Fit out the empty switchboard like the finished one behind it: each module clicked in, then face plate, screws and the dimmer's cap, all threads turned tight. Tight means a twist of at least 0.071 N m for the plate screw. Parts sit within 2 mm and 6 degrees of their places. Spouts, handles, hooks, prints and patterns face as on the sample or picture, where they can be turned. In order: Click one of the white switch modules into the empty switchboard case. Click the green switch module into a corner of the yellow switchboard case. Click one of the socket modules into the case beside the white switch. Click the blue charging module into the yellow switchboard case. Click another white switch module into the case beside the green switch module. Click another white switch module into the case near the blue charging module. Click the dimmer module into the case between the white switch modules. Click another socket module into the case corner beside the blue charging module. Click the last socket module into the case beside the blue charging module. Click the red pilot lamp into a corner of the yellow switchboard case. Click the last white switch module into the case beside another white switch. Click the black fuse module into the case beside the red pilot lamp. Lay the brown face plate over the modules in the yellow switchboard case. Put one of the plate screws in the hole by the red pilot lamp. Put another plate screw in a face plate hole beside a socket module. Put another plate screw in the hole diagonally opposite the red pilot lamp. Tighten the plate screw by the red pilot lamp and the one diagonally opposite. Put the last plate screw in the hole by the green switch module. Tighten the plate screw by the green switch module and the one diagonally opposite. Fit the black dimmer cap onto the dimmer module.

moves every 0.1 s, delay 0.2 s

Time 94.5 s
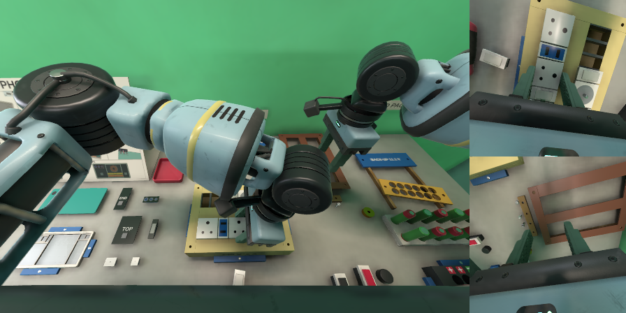C550 R560584318500600500499500600055e623543277 L503599281464593499497500600043e449535299 E500550

hold
hold
hold
L500499501500500499512
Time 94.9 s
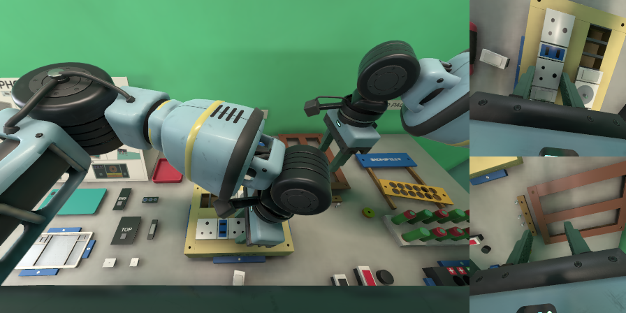C550 R560583318500600500499500600055e623543276 L503599280465594499497500600043e449535299 E500550

hold
hold
hold
L500499500
L500493500
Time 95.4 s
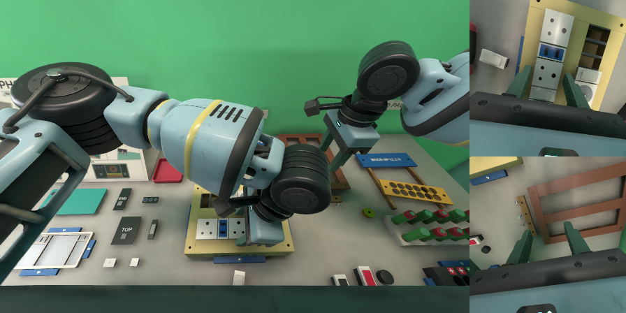C550 R560583318500600500499500600055e623543276 L503599280465594499497500600055e449534299 E500550

L500486500
L500486499
L500490499e500491499
L500494500
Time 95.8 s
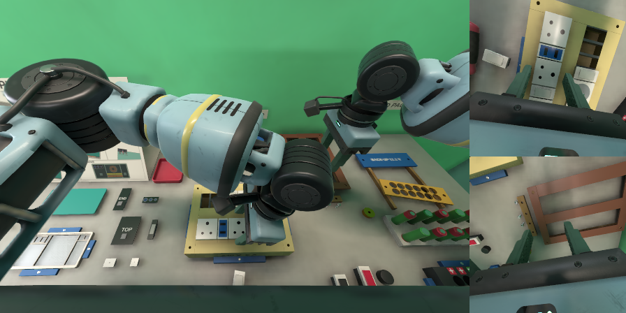C550 R560583318500600500499500600055e623543276 L503595280466594499497500600055e448532299 E500550

hold
hold
hold
B496501500
